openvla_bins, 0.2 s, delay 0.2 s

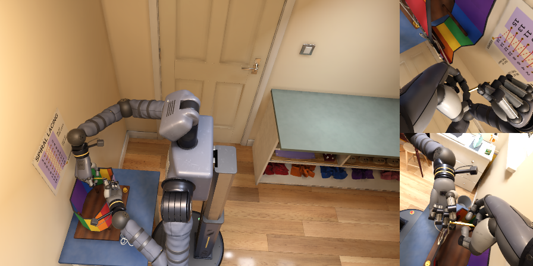R -458 207 1308, 21 52 83, -6 85 -52, 6, tips 18 31 107, 19 61 108, 6 44 71, -10 41 62, -22 40 56. L -431 197 1316, -31 -95 8, 30 -17 -94, 0, tips 17 -37 106, 19 -52 108, 7 -44 68, -10 -41 60, -22 -40 55. Base. Camera 1600, 7 -61 -79

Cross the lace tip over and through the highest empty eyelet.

130 121 120 123 134 131 16 128 128 128 128 128 128 128 128 129 128 128 129 128 128 128 128 129 128 127 127 130 1 128 128 128 128 128 128 128 128 128 128 128 128 128 128 128 128 128 128
